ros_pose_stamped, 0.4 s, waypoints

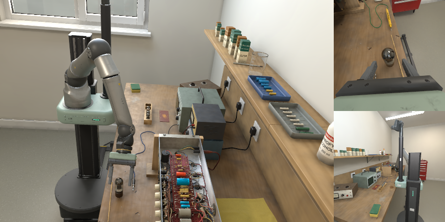R 582 287 62, 70 -6 -71, -9 -100 0, 72. Base. Camera 1453 372 906, -87 8 -49, 5 100 8
pose: {position: {x: 0.5816, y: 0.2874, z: 0.0624}, orientation: {x: 0.924, y: -0.041, z: 0.381, w: 0.015}}
gripper: {position: 0.0718}
base: {forward: 0.0000, left: 0.0000, turn_left: 0.000}

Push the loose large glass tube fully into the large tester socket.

pose: {position: {x: 0.6047, y: 0.2847, z: 0.0536}, orientation: {x: 0.923, y: -0.041, z: 0.382, w: 0.014}}
base: {forward: -0.0001, left: 0.0000, turn_left: 0.000}
